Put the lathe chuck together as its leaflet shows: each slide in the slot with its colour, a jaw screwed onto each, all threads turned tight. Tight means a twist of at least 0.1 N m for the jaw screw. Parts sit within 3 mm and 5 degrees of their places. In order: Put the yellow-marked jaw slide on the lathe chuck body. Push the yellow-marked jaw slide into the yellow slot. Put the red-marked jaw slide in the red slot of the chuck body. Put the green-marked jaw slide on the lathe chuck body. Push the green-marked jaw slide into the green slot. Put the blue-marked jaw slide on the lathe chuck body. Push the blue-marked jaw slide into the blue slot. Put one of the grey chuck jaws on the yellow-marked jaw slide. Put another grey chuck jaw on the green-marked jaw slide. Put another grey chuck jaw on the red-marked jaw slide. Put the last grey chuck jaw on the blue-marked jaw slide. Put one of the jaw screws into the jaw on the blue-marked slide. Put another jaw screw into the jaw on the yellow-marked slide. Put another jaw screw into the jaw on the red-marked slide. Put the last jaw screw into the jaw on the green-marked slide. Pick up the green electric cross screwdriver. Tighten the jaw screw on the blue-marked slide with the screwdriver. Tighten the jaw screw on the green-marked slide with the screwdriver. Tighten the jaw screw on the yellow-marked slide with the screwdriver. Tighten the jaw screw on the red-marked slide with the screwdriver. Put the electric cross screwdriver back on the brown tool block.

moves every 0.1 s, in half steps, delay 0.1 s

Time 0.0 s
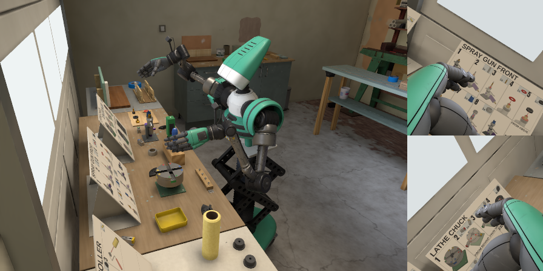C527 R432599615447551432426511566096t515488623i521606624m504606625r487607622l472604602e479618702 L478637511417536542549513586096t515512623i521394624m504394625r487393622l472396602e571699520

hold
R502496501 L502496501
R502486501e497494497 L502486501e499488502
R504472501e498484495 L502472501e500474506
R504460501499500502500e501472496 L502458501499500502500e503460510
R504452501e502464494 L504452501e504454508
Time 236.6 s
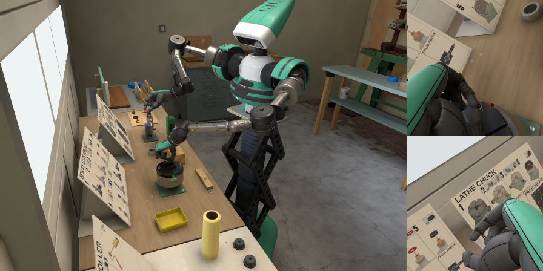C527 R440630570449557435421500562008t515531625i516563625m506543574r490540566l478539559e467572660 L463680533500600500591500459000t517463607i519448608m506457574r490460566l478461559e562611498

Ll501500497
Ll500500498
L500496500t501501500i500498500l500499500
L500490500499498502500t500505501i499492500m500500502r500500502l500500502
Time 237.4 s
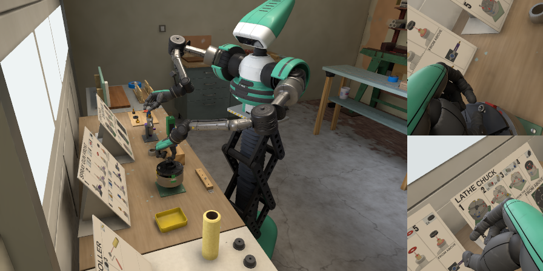C527 R440630570449557435421500562008t515531625i516563625m506543574r490540566l478539559e467572660 L463678533500600500595500468005t517468607i518439608m506457573r490460565l479461559e563609497

R500500500 L503498499500460500500t500501500
L502498501500462500500
L501500503500462500500
L499500502500462500500e491504507
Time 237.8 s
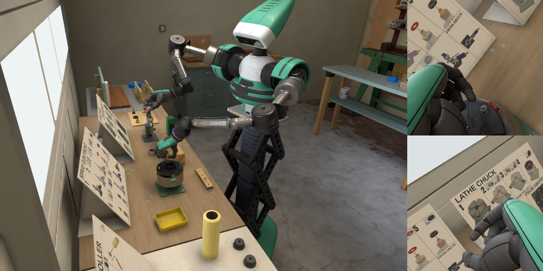C527 R440630570449557435421500562008t515531625i516563625m506543574r490540566l478539559e467572659 L464677533500600500600500495007t518469606i518437608m506457574r490460566l478461559e563609497

L500500500500462500500
L500500500499466502500
L502500501499472502500
L502500501500480500500
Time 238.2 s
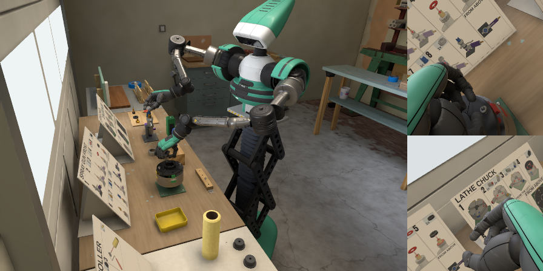C527 R440630570449557435421500562008t515531625i516563625m506543574r490540566l478539559e467572659 L464677533500600500598500522007t517469606i518437608m506457574r490460566l478461559e562611498

L500500500500488500500
hold
hold
hold
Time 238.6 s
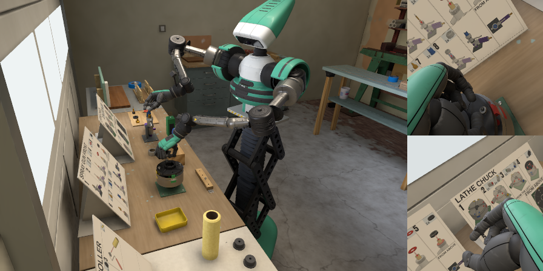C527 R440630570449557435421500562008t515531625i516563625m506543574r490540566l478539559e467572660 L464677533499600500595501531007t517469606i518437608m506457574r490460566l478461559e561612500

L500508500
L500514500
L500516500
L499514502
L499510502
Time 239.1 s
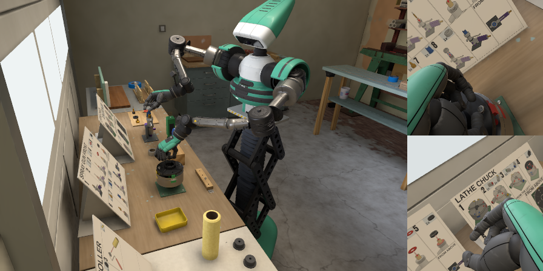C527 R440630570449557435421500562008t515531625i516563625m506543574r490540566l478539559e467572660 L464679532499600500595501531007t517469606i518437608m506457574r490460566l478461559e561613500

hold
L500502500
hold
hold
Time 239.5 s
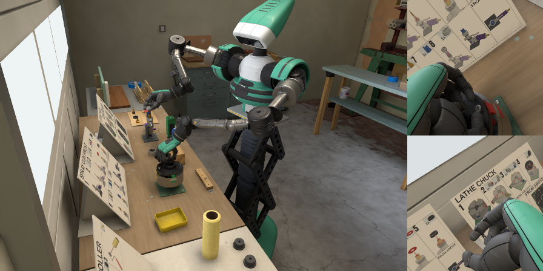C527 R440630570449557435421500562008t515531625i516563625m506543574r490540566l478539559e467572660 L463681533499600500595501531007t517469606i518437608m506457574r490460566l478461559e561614501

L500498500
hold
hold
hold
L500498500
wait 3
Lt500495500i500506500
L502498501
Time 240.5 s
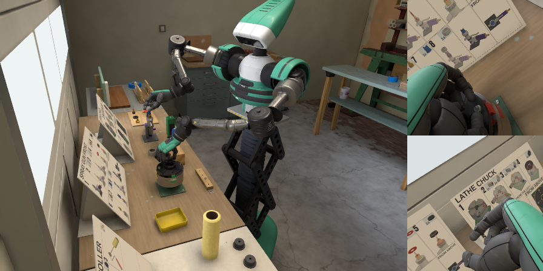C527 R440630570449557435421500562008t515531625i516563625m506543574r490540566l478539559e467572660 L463681533499600500595501531007t517469606i518437608m506457574r490460566l478461559e561614501

Li501506500
L500498500t500498500i501506500
Li500501499
L500500500t500501499i500502498m500500499r500500499
